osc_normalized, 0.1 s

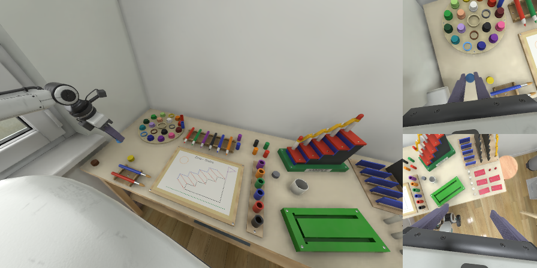R 329 -419 1107, 17 -4 -98, -26 -97 0, 128. L 347 587 840, 29 -1 -96, 0 -100 1, 26. Base. Head 29 43. Camera 143 40 1276, 64 35 -68, 48 -88 0

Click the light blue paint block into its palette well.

[0.000, 0.000, 0.000, 0.000, 0.000, 0.000, -1.00, 0.144, -0.004, -0.003, 0.000, 0.000, 0.000, 1.00, 0.000, 0.000, 0.000, 0.000, 0.000]
